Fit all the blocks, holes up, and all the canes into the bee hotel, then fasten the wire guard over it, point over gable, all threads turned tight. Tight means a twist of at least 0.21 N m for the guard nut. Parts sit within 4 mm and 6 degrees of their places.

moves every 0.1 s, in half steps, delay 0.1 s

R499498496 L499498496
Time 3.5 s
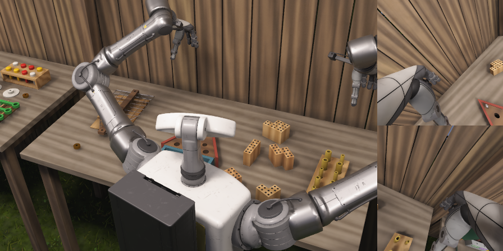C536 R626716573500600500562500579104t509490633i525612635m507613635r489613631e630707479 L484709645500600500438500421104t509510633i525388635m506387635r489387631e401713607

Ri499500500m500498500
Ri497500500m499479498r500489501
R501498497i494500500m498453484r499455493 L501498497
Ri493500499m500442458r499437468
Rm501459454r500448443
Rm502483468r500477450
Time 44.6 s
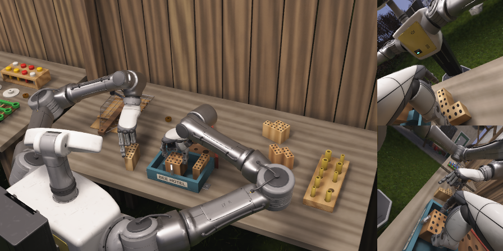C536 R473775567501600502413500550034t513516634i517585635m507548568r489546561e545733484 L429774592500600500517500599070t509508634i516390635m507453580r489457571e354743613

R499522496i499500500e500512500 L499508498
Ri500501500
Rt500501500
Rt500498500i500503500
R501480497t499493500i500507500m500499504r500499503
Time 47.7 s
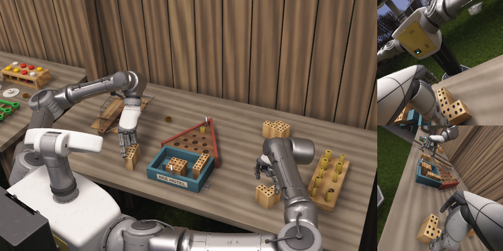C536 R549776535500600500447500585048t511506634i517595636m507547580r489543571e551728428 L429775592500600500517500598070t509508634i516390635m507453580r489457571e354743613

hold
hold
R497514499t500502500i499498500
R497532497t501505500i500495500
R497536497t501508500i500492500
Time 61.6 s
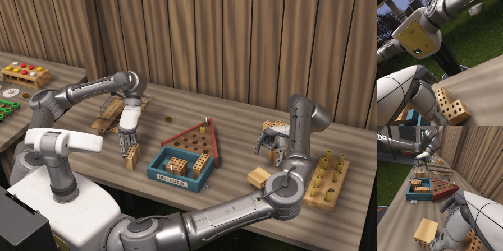C536 R552768558470592476438500579049t511506634i516596636m507547580r489544571e549729473 L429776592500600500517500598070t509508634i516390635m507453580r489457571e354743613

R499498487496530506500
R503498484497538508500
R503500484497538508500
R503500484497538510500
R501500485497538510500
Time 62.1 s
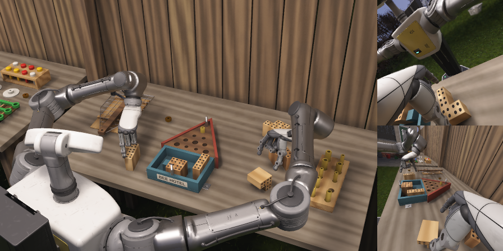C536 R552768555459590483462501593049t511506634i516596636m507547580r489544571e552729460 L429776592500600500517500598070t509508634i516390635m507453580r489457571e354743613

R500500483497538510500
R500498483499538509500e503488445
R502498482499538509500
R502500482500538511500
R500502483502538510500
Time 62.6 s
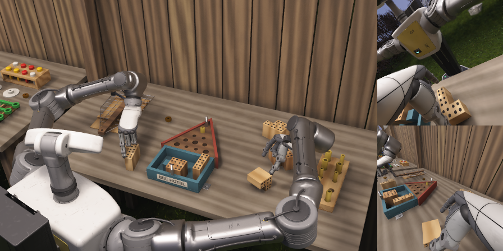C536 R552768552449586495492501600049t511506634i516595636m507547580r489544571e552727447 L429776592500600500517500598070t509508634i516390635m507453580r489457571e354743613

R500502483502538510500
R498500484501538508500
R498502484503536507500
R498504484504536509500
R499508485504538509500
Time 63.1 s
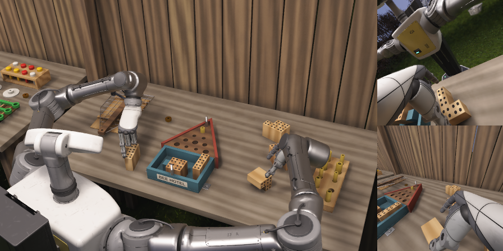C536 R552768549443581515526500597049t511506634i516595636m507547580r489544571e551724432 L429776592500600500517500598070t509508634i516390635m507453580r489457571e354743613

R499508485504538509500
R498508488505538507500
R498508488505538507500e488480468
R496510489507538508500
R496510491507538508500
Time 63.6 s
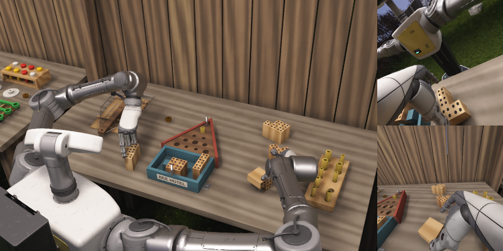C536 R553771547446576537557501582049t511506634i516595636m507547580r489544571e548720421 L429776592500600500517500598070t509508634i516390635m507453580r489457571e354743613

R495514491507536508500
R495518493506526504500
R496522495503516503500
R497514499
hold
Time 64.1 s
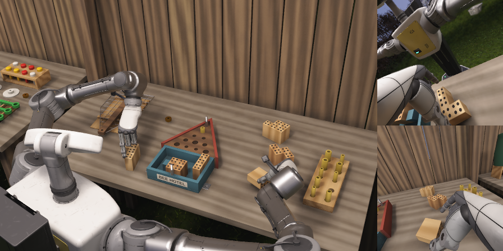C536 R552775545454571553576500565049t511506634i516595636m507547580r489544571e547724414 L429776592500600500517500598070t509508634i516390635m507453580r489457571e354743613

hold
hold
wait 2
R500498500
hold
hold
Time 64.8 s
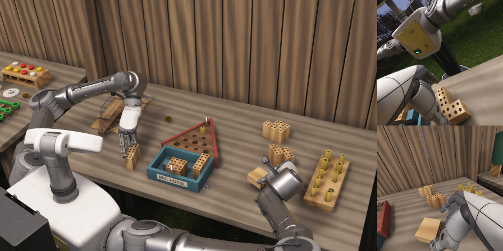C536 R553776546454571554577501564049t511506634i516595636m507547580r489544571e547724415 L429776592500600500517500598070t509508634i516390635m507453580r489457571e354743613

hold
R490516508502500499500
R482532515
R481538518
R484530515
R489522511t500504500i500497500
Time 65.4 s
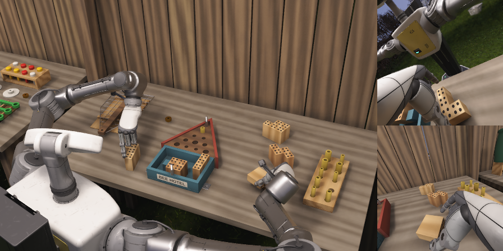C536 R550781548455571554577500564049t511506634i516595636m507547580r489544571e548729417 L429776592500600500517500598070t509508634i516390635m507453580r489457571e354743613

R492514507
R494508502
Rt500503500i500497500
R497498499t500503500
Ri500497500
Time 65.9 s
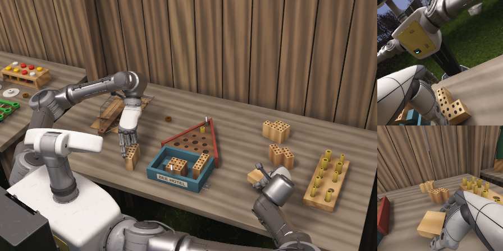C536 R549785550455571554577500564043t512511634i516591636m507547580r489544571e549733419 L429776592500600500517500598070t509508634i516390635m507453580r489457571e354743613

Rt500502500i500497500
Rt500502500i500496500
Ri500496500
Rt500502500i500496500
Rt500502500i500499500
Rt500504500i501493499
Rt501518498i502480497m500500497r500500498
Rt502531494i504468492r500500497
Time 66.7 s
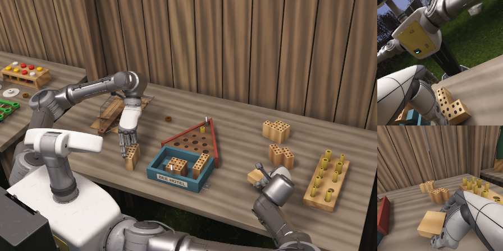C536 R549785550455571554577500564037t512513634i516585636m507547580r489544571e549733419 L429776592500600500517500598070t509508634i516390635m507453580r489457571e354743613

R497496499t503538491i504464490m500500496r500500497
R497482499t503539490i504464489m500500497r500500497
R497468499t504541489i505461487m500500497r500500497
R497452499t504541489m500500497r500500497
R497446499499500498500t504540489i504460487m500500497r500501497
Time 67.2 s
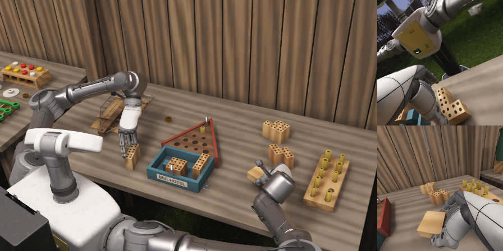C536 R549780550455571554577500564034t513515634i521583636m507548574r489544565e549730418 L429776592500600500517500598070t509508634i516390635m507453580r489457571e354743613

R494460502489496489500t504540488m500500497r500501497
R491482505478490481500t504540488m500500497r500501497
R488494509472488476500t505540489m500500497e506464543
R488496509471488475500t505540489m500500497r500501498e506468549
R488494509472486472500t505540489m500501497
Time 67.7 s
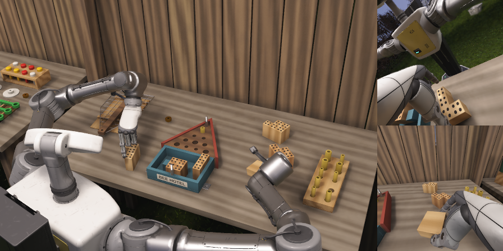C536 R548775551463585537572500570034t513515634i516583635m507548569r489545561e549721425 L429776592499600500517500598070t509508634i516390635m507453580r489457571e354743613

R488494507474486471500t505540489r499501499
R488496507474488471500t505540489
R488498507474488471500t505540489
R488496509476488471500t505540489
R486498508476488471500t505540489
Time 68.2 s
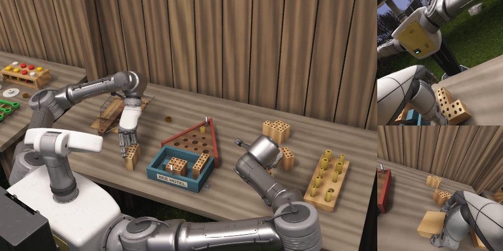C536 R546776552482597515564500577035t513515634i516583635m507549567r488546560e550717434 L429776592500600500517500598070t509508634i516390635m507453580r489457571e354743613

R486498508478488470500t505540489
R486500508478488470500t505540489e498484556
R488500507477486468500t505540489
R485500506479486467500t505540489
R485502506479488467500t505540489
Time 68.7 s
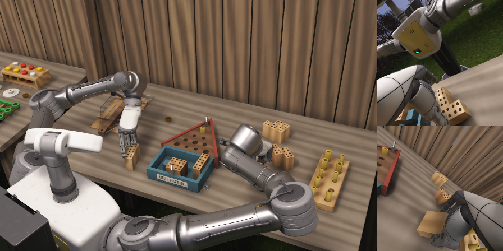C536 R544776553509599494554500584035t513515634i516583635m507549567r488546560e550713447 L429776592500600500517500598070t509508634i516390635m507453580r489457571e354743613

R487502505482488468500t505540489
R489504504482488468500t505540489
R486504503483488466500t505540489
R486506503483488466500t505540489e490494553
R486506503483488466500t505540489
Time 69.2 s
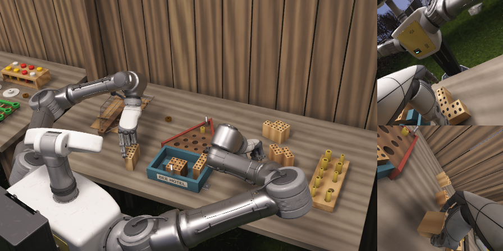C536 R542777554542589480544500590035t513515634i516583635m507549567r488546560e548712462 L429776592500600500517500598070t509508634i516390635m507453580r489457571e354743613

R488506502483488466500t505540489
R490510502485488467500t505540489
R494512500489490472500t505540489
R493514498492492479500t505540489
R495520498496496489500t505540489
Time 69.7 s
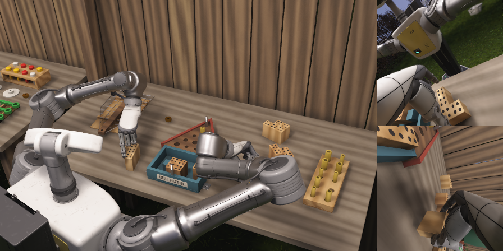C536 R541779555564573476536500593035t513515634i516583635m507549567r488546560e546712471 L429776592500600500517500598070t509508634i516390635m507453580r489457571e354743613

R497526499t505540489
R499524498t505540489
R501520497t503531493i503469492
R501514497t501511499i501489499e501504504
R499508498t500499500i501500500
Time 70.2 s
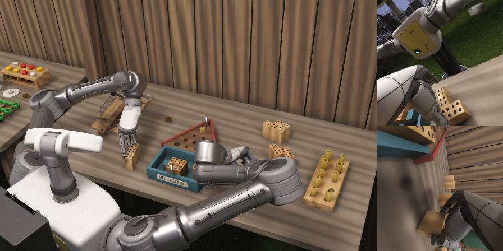C536 R541785555566571476535500594035t513515634i516583635m507549567r488546560e546716474 L429776592500600500517500598070t509508634i516390635m507453580r489457571e354743613

Ri501501500
hold
Rt500500499i499500500
Rt500498500i500502500
Rt499495500i499506500m500499504r500499503
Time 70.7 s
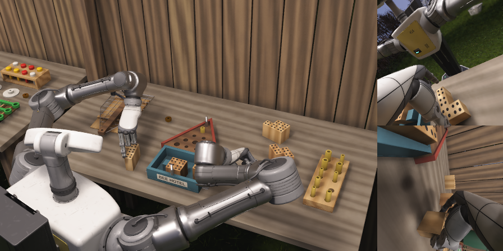C536 R541786555566571476535500594039t512512634i516586636m507549567r488546560e546716475 L429776592500600500517500598070t509508634i516390635m507453580r489457571e354743613

Rt499493500i500510500m500498507r500499506
R496490500t499496500i500507500m500498508
R490478502t500499500i500502500m500500507r501499506
R482460505m500500505r501499505
R476446505t500501500m500501504r501499504
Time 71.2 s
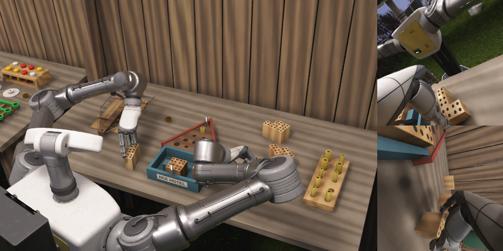C536 R539782556566571476535500594048t511507634i516594636m507547578r489544569e545714475 L429776592500600500517500598070t509508634i516390635m507453580r489457571e354743613

R472438506t500501500
R473438508r500499501e485462510
R482458505
R492482501
hold
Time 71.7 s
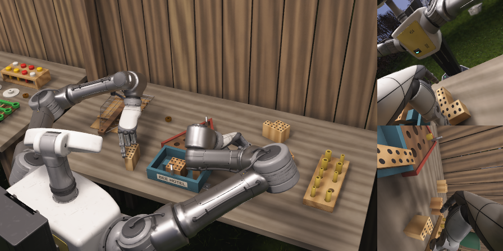C536 R534770557566571476535500594047t512507634i516594636m507547580r490543571e543707476 L429776592500600500517500598070t509508634i516390635m507453580r489457571e354743613

hold
hold
R499498498
R506498498503500507500t500503500i500498500 L501492504500492500500
R518498495509500522500t501506500i500494500 L506484515500480500500
R529498493513500534500t501509500i500491500 L511476524500468500500
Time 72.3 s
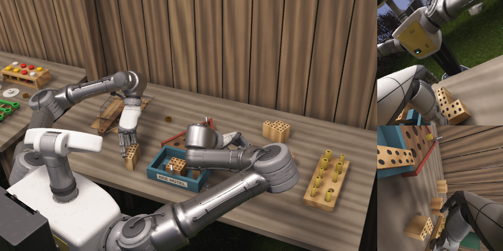C536 R535770557565572476535500594047t512508634i516594636m507547580r490543571e543707476 L429775593500600500516500599070t509508634i516390635m507453580r489457571e354743613

R535498491514502537500t502510500i500490500 L514470527500462500500
R533500492514502537500t500502500i500497500 L513470529502462499500
R531500492516502537500t501513499i502487498m500500498r500501498 L512470532502462499500
R531500492516502537500t500498500i500497500m500499500r500500501 L512470532500462500500
R531502491516502537500t500501500r500500501e508510443 L513470529499462498500
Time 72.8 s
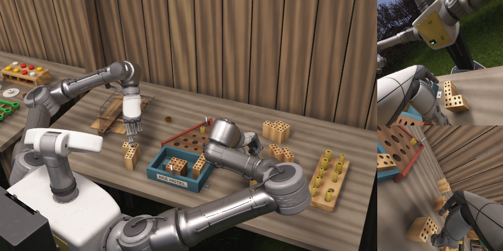C536 R542771556536592486536500593025t514522634i517578635m507547579r489544570e548711455 L433768601499600500480500598070t509508634i516390635m507453580r489457571e350738613

R531504492516502537500t499500500i500499500m500500501e506508448 L513472529501460497500
R531506492516502537500t501502500i500501500 L513472529502460499500
R527510492512500532500 L512470532502462499500
R521514494510500526500 L514470531500462500500
R511514496508500516500 L512470532500462500500
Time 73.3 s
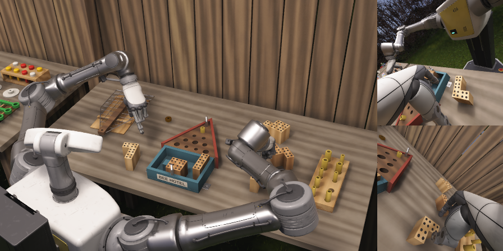C536 R549774555505600497537500593026t514521634i517580635m507547580r490543571e550713444 L436760610499600500448500585070t509508634i516390635m507453580r489457571e346734612

R506506498 L511472530502460499500e492478497
L511472530501460497500
L512472532501462497500
L515476533502462499500
L515484535502462499500
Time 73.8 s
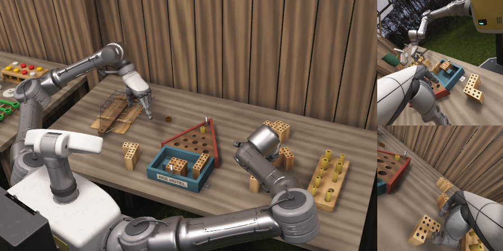C536 R550775555500600500537500593026t514521634i517580636m507547580r490543571e550715443 L440754618500600500423500564070t509508634i516390635m507453580r489457571e344730611

L513496529502468499500
L509512522500478500500
L504518511499488498500
hold
L497502499
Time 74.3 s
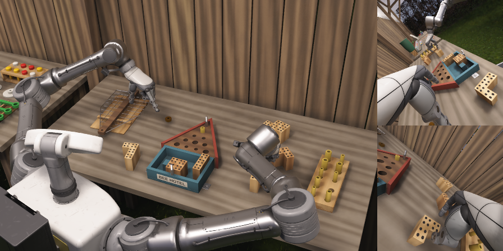C536 R550776555500600500537500593026t514521634i517580636m507547580r490543571e550715443 L443755625500600499410500544070t509508634i516390635m507453580r489457571e343730611

L497498497502500499500
hold
L499498498
R499508498t501503500i500496500
R501524497t501504500i500495500
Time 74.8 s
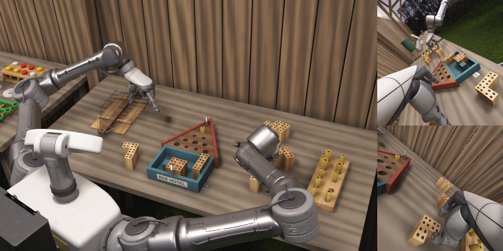C536 R550776555500600500537500593026t514521634i517580636m507547580r490543571e550715443 L443755625500600500410500543070t509508634i516390635m507453580r489457571e343730611

R502536495501502502500i500495500
R500534496t501503501i500495500
R499522498500500500500t500503501i499495500
R499510498t501504500i500495500
Rt501506500i500494500
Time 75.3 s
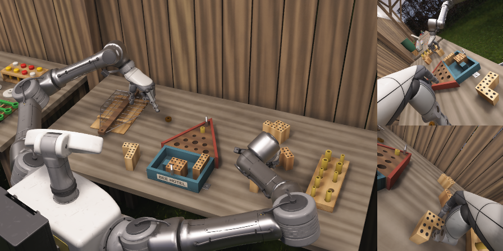C536 R550783555500600500538500593018t515526634i516573636m507547580r490543571e551718443 L443755625500600500410500544070t509508634i516390635m507453580r489457571e343730611

Rt501506500i501494500
Rt501507498i501492498r500500499
Rt502520494i503480493m500500497r500500497
Rt503532487i505469486
Rt504535486i506467485m500500496r500500497
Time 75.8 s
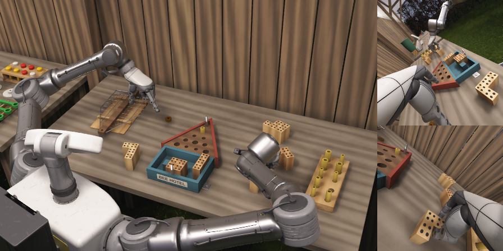C536 R550783555500600500537500593013t515529634i517569636m507547579r490543570e551719443 L443755625500600500410500544070t509508634i516390635m507453580r489457571e343730611

Rt504536486i505466484m500500497r500500497
R496486500t504535486m500500497r500500497
R494464500t504535486m500500497r500500497e496478506
R482442503500492500500t504535486i505466484m500500497r500500497
R464430505500480500500t504535486m500500497r500501497
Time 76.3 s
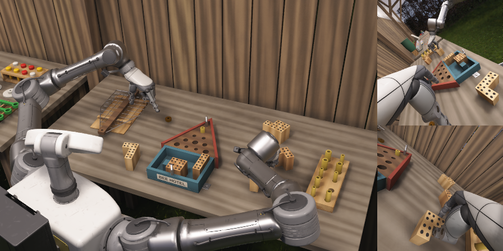C536 R550780555500600500537500593012t515530634i518568636m507547574r490543565e550717443 L443755625500600500410500544070t509508634i516390635m507453580r489457571e343730611

R446432510500470500500t504535486m500500497r500501497
R434438517500464500500t504536486m500500497
R426452519500462500500t504536486m500501497r500501498
R420460520501462502500t504536486
R417468519499462503500t504536485r499502499e495482536
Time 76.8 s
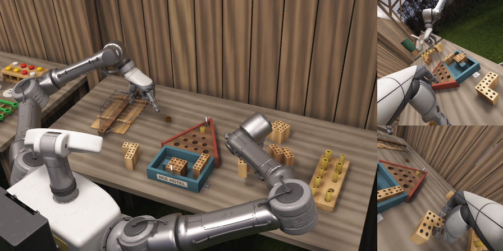C536 R536765559500600500512500599012t515530634i516568635m507548569r490545561e548709445 L443755625500600500410500544070t509508634i516390635m507453580r489457571e343730611

R413474520498462501500t504536485e493482543
R413480520500464500500t504536486e494488545
R412482521501462502500t504535486e494494547
R413484520501462502500t504535486e493496554
R413484520501462502500t504536486e492498557
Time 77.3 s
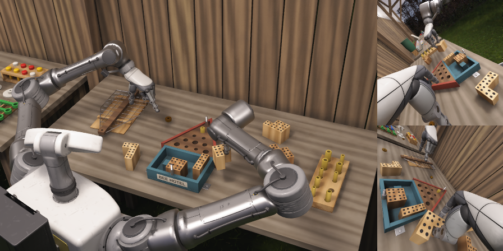C536 R512758565500600500475500597012t515530634i516568635m507548568r489547560e546705458 L443755625500600500410500544070t509508634i516390635m507453580r489457571e343729611

R413484520501464502500t504536486e489498560
R413484520501464502500t504536485
R413486520500462500500t504536485
R415484519500462500500t504536486
R413486520499462503500t504535486
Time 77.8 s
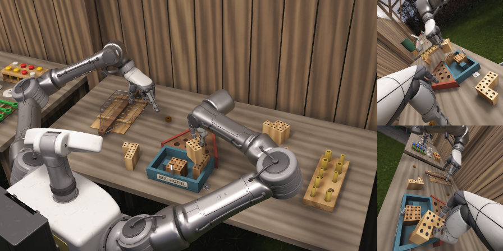C536 R491755570500600500447500585012t515530634i516568635m507548568r489547560e544704470 L443755625500600500410500544070t509508634i516390635m507453580r489457571e343730611

R413488520499464503500t504535486e475504574
R413494520501462502500t504536485e471506575
R413500520500462500500t504536485
R419516518500464500500t504536486
R429536516501466502500t504535486
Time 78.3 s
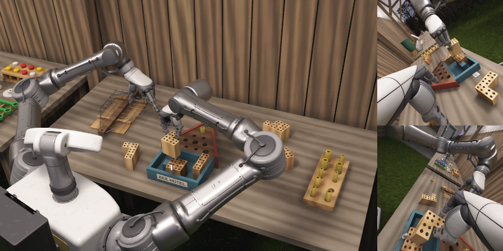C536 R466754577500600499419501559012t515530634i516568635m507548568r489547560e535707492 L443755625500600500410500544070t509508634i516390635m507453580r489457571e343729611

R450546508501476502500t504535486
R474542504501488502500t504535485
R490526497t504536485
R499512496t504535486
Rt504535486
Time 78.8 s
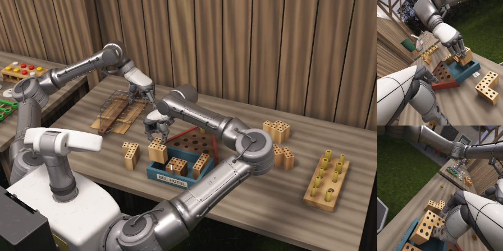C536 R457763579499600499411500546012t515530634i516568635m507548568r489547560e533713499 L443755625500600500410500544070t509508634i516390635m507453580r489457571e343729611

Rt504535486
Rt504535486
Rt504535486
Rt504535486
R502498495t504535486
Rt504535486
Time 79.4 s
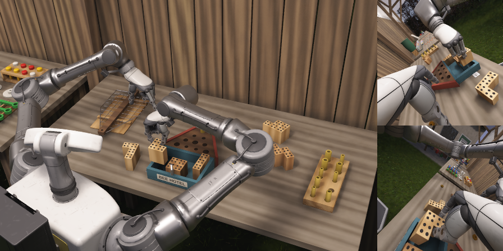C536 R457764579499600499412500547012t515530634i516568635m507548568r489547560e533713499 L443755625500600500410500544070t509508634i516390635m507453580r489457571e343729611

R502498495t504535486
Rt504535486
Rt504535486
Rt504535486
R502502499498498501500t504535486
R503506501496498501500t504535486
